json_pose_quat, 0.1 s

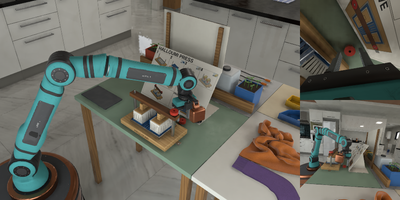R 847 -247 41, 0 0 -100, 100 2 0, 53. Camera 242 -1135 913, 35 73 -59, 90 -43 0
{"arm": {"position": [0.847, -0.247, 0.041], "rotation": [0.001, -0.701, -0.714, 0.000], "gripper": 0.053}}

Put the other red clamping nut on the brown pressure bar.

{"arm": {"position": [0.846, -0.247, 0.019], "rotation": [0.001, -0.700, -0.714, 0.000]}}
